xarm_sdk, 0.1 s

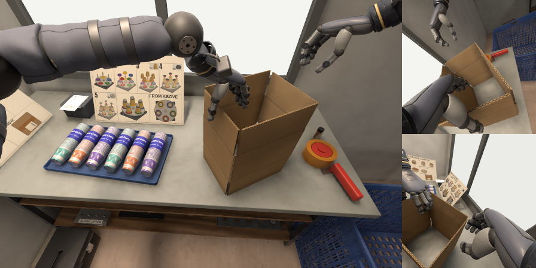R 643 -266 1155, -16 31 -94, 75 66 9, 30, tips 15 24 124, 21 69 125, 3 70 125, -13 70 121, -28 72 109. L 529 -42 1077, -4 -3 -100, -56 83 0, 90, tips 15 6 124, 21 -100 125, 4 -99 125, -13 -100 121, -28 -99 105. Base. Head 4 46. Camera 131 5 1391, 70 4 -72, 6 -100 0
right.set_servo_cartesian([643.4, -266.3, 1154.5, 174.5, -19.4, 133.1])
right.set_gripper_position(265)
right.move_thumb(15.3, 24.3, 124.4)
right.move_index(21.4, 69.0, 125.4)
right.move_middle(3.5, 69.5, 125.3)
right.move_ring(-12.7, 69.6, 121.3)
right.move_little(-27.7, 71.6, 108.9)
left.set_servo_cartesian([528.6, -41.7, 1077.2, -179.8, -3.0, -145.8])
left.set_gripper_position(798)
left.move_thumb(15.0, 5.9, 124.3)
left.move_index(21.4, -99.5, 125.3)
left.move_middle(3.6, -99.0, 124.9)
left.move_ring(-12.8, -100.2, 121.3)
left.move_little(-27.7, -99.3, 105.0)
base.move(0.0, 0.0, 0.0)
head.move(3.5, 45.8)

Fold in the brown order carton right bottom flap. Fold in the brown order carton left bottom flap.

right.set_servo_cartesian([643.2, -266.5, 1154.6, 174.5, -19.4, 133.0])
right.set_gripper_position(267)
right.move_thumb(15.3, 23.8, 124.6)
right.move_index(21.4, 68.7, 125.2)
right.move_middle(3.5, 69.7, 125.4)
right.move_ring(-12.7, 69.7, 121.3)
right.move_little(-28.1, 71.9, 109.1)
left.set_servo_cartesian([530.1, -45.0, 1077.1, -179.8, -0.4, -144.9])
left.move_thumb(15.0, 5.8, 124.3)
left.move_middle(3.7, -98.4, 124.8)
left.move_ring(-12.7, -100.1, 121.1)
left.move_little(-27.7, -99.8, 104.7)
base.move(0.1, 0.0, 0.0)
